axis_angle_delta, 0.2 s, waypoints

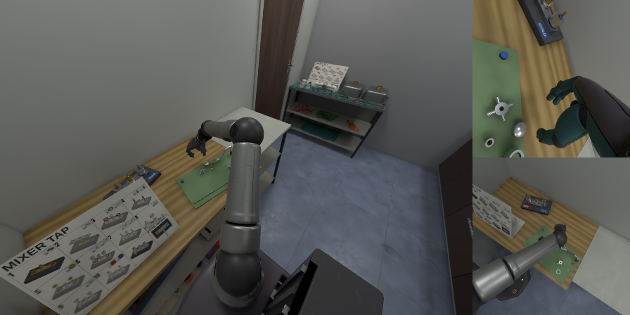R 622 -320 111, 10 -26 -96, 79 60 -8, 53, tips 16 13 125, 23 80 125, 7 80 125, -10 40 66, -22 39 60. Base. Camera -5 88 756, 46 -56 -68, -77 -64 0

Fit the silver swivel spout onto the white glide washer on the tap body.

position: -3.8 -5.4 -2.4; rotation: -0.37 -0.16 0.91 8.8; gripper: 5.3; thumb: 0.0 0.0 0.0; index: 0.0 0.0 0.0; middle: 0.0 0.0 0.0; ring: 0.0 0.0 -0.1; little: 0.0 0.0 0.0
base: 0.0 0.0 0.0
